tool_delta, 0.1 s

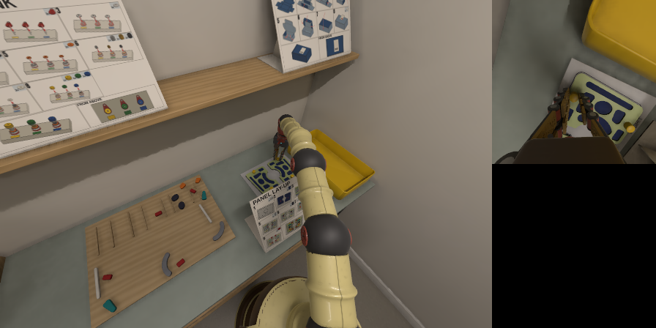R 210 860 766, -1 100 0, 87 1 -50, 20. Base. Camera 904, 0 77 64, 100 0 0

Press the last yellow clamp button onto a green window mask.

R499500498500500500510 B500500500
